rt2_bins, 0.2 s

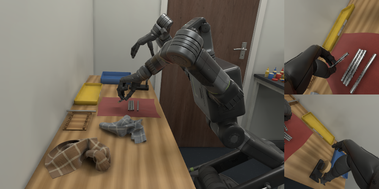R 413 -226 1023, 0 -18 -98, 100 0 0, 96, tips 15 -12 123, 21 106 124, 4 106 125, -13 107 122, -28 104 102. L 517 22 860, 24 10 -97, -86 49 -17, 5, tips 15 -37 124, 23 -57 126, 6 -56 125, -10 -42 56, -22 -42 51. Base. Camera 539 1079 1231, -10 -94 -32, -100 8 6

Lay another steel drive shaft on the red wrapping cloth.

0 128 128 128 128 128 128 0 128 128 128 128 128 128 128 128 128 128 128 128 128 128 128 108 123 125 129 129 151 255 128 128 128 128 128 128 128 128 128 128 128 128 128 128 128 128 128 128
